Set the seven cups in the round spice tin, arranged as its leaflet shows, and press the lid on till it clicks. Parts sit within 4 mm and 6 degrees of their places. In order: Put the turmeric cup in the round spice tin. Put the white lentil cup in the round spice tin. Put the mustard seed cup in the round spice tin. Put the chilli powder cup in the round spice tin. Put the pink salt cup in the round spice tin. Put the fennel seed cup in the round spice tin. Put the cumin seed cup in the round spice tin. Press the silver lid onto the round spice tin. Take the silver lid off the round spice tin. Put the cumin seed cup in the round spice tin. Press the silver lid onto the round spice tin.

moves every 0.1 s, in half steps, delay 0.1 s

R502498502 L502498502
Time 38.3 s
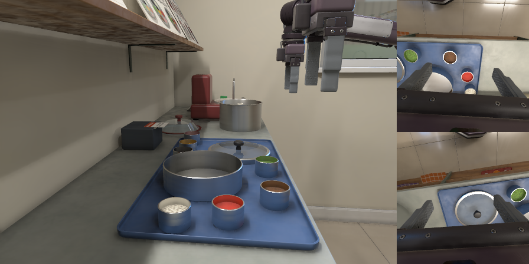C513 R567518464500600500481500402110e655479461 L545507366500600500481500402110e593425312

B502501500
B509505501
B517510503
B525514504
B532517504
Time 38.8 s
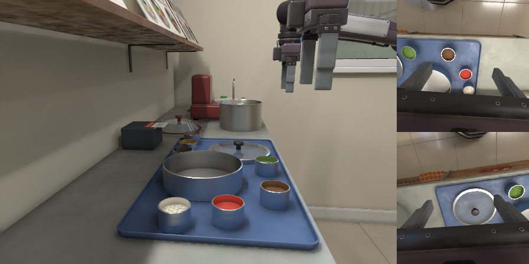C513 R562518462500600500481500402110e651479460 L540506364500600500481500402110e589425311

B538521505
B542524506
B545525506
R506498499 B545525506
B544524506
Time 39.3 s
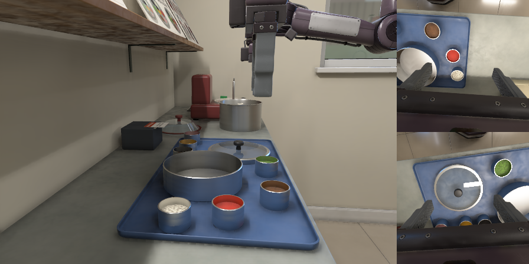C513 R533518450500600500483500401110e621479450 L513507351500600500484500401110e563425299

B542523506
B539521505
B533518505
B526514504
B518510503
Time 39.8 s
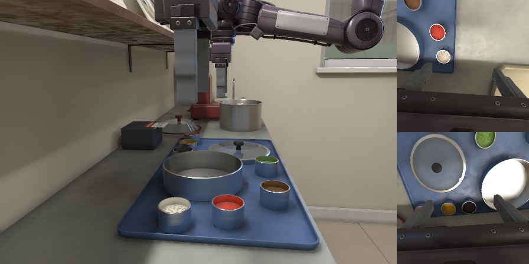C513 R512518441501600500485501401110e602479443 L494507342500600500485500401110e546425291

B510506501
hold
hold
hold
hold
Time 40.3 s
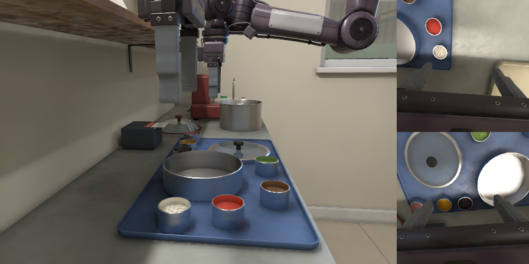C513 R509518439500600500485500401110e597479440 L491507340500600500486500401110e541425289

hold
hold
hold
hold
hold
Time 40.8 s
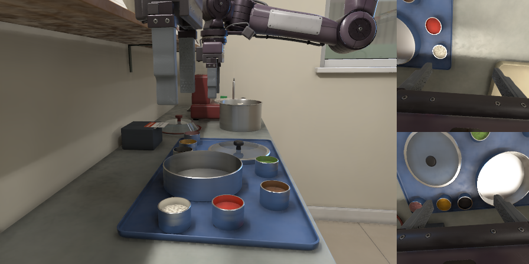C513 R508518439500600500485500401110e596479440 L491507340500600500486500401110e541425289

R502498502
R493496497501498504500
R480490491501496508500
R467482485502494514500
R453476476505492519500
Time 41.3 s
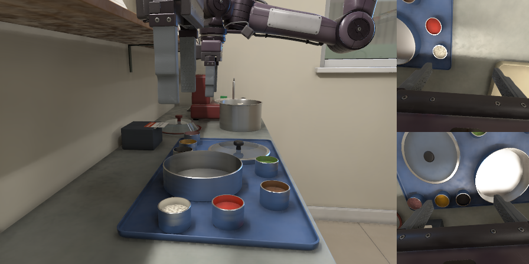C513 R505516438496600501487501401110e596479441 L491507340500600500486500401110e541425289

R443470465504490526500
R435462454503486530500
R434458445504482534500
R434458436504480536500
R438460425502478536500e452480541
